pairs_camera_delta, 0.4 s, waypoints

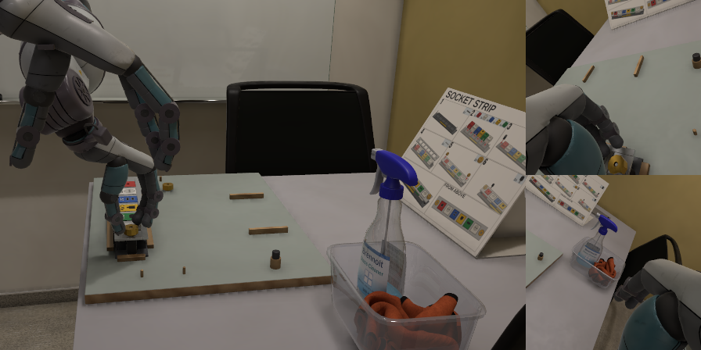R -181 -25 620, -5 95 31, 97 -3 24, 119, tips 21 -14 152, 30 130 154, 6 130 155. L -232 79 1024, -3 96 29, -58 22 -79, 32, tips 21 -32 153, 34 -84 155, 9 -84 155. Base. Camera 487, 5 -95 -31

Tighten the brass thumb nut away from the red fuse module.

R: position x=+0 y=-1 z=+1 rotation rx=+0.1 ry=+0.0 rz=-0.1 thumb thumb_x=+0 thumb_y=+0 thumb_z=+0 index index_x=+0 index_y=+0 index_z=+0 middle middle_x=+0 middle_y=+0 middle_z=+0 | L: position x=-1 y=+1 z=+0 rotation rx=+1.3 ry=-8.4 rz=-1.5 grip=-1 thumb thumb_x=+0 thumb_y=+1 thumb_z=+0 index index_x=-1 index_y=-1 index_z=+0 | base forward=+0 left=+0 turn_left=+0.0
